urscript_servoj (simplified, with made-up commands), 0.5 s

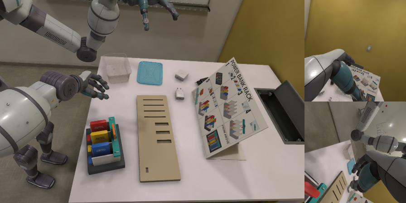R joints 101 50 -94 126 77 -29 -53, 574 37 253, 60 33 -72, -46 89 2, 26, tips 21 35 154, 34 81 154, 9 81 154. L joints 52 24 4 124 24 -84 67, 752 288 493, 64 -55 -53, -73 -64 -22, 119, tips 21 14 152, 30 -130 154, 6 -130 154. Torso joints 516. Base. Camera 845 -520 876, -7 67 -74, 97 20 10
right: servoj([1.7543, 0.8656, -1.6487, 2.2064, 1.3449, -0.5113, -0.9192])
right: rq_move(200)
right: set_thumb([0.021, 0.035, 0.154])
right: set_index([0.034, 0.081, 0.154])
right: set_middle([0.009, 0.081, 0.154])
left: servoj([0.9145, 0.4141, 0.0750, 2.1597, 0.4234, -1.4699, 1.1724])
left: rq_move(0)
left: set_thumb([0.021, 0.014, 0.152])
left: set_index([0.030, -0.130, 0.154])
left: set_middle([0.006, -0.130, 0.154])
set_torso([0.516])
set_base([0.000, 0.000, 0.0000])

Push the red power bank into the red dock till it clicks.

halt
